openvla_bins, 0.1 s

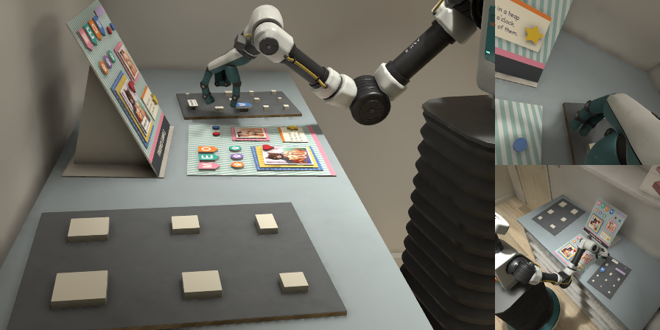R -65 -160 1517, -4 92 39, -91 -20 37, 48, tips 15 15 125, 24 78 125, 6 78 125, -10 40 66, -21 39 59. Base. Camera 506, 4 -92 -39

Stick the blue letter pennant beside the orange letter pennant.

137 121 139 129 125 127 129 128 128 128 128 128 128 128 128 128 128 128 128 128 128 128 128 128 128
